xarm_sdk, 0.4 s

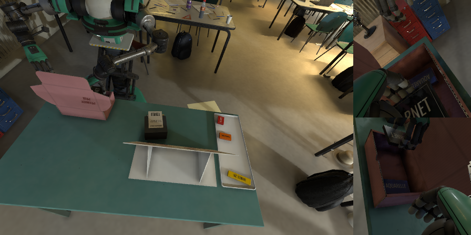R 452 -195 938, 1 0 -100, 68 73 1, 56, tips 15 12 125, 21 83 126, 4 84 125, -12 84 122, -27 86 109. L 534 80 909, -1 0 -100, -5 100 1, 69, tips 15 -5 125, 21 -89 126, 4 -89 125, -13 -89 122, -26 -84 111. Base. Camera 1160 479 1557, -62 6 -78, -6 99 13
right.set_servo_cartesian([452.3, -195.4, 938.4, 179.5, 0.3, 137.1])
right.set_gripper_position(499)
right.move_thumb(15.1, 11.8, 124.7)
right.move_index(20.9, 82.6, 125.6)
right.move_middle(4.0, 83.7, 125.4)
right.move_ring(-12.2, 83.9, 121.5)
right.move_little(-27.4, 85.7, 109.4)
left.set_servo_cartesian([534.3, 80.2, 909.0, 179.7, -0.6, -177.2])
left.set_gripper_position(610)
left.move_thumb(14.5, -5.2, 124.7)
left.move_index(20.7, -88.9, 125.7)
left.move_middle(3.9, -89.3, 125.2)
left.move_ring(-12.5, -89.2, 122.0)
left.move_little(-26.4, -83.6, 110.7)
base.move(0.0, 0.0, 0.0)

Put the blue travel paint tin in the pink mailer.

right.set_servo_cartesian([448.5, -202.4, 941.0, 179.7, 0.2, 135.1])
right.set_gripper_position(509)
right.move_thumb(15.0, 10.8, 124.6)
right.move_index(20.9, 83.2, 125.7)
right.move_middle(3.7, 82.9, 125.4)
right.move_ring(-12.2, 84.4, 121.5)
right.move_little(-27.5, 85.5, 109.4)
left.set_servo_cartesian([545.7, 58.8, 846.2, 179.8, 0.1, -180.2])
left.set_gripper_position(479)
left.move_thumb(14.5, -25.1, 123.7)
left.move_index(20.9, -78.0, 125.8)
left.move_middle(4.5, -83.2, 125.0)
left.move_ring(-12.2, -86.1, 122.0)
left.move_little(-27.9, -86.1, 109.6)
base.move(0.1, 0.1, 0.0)
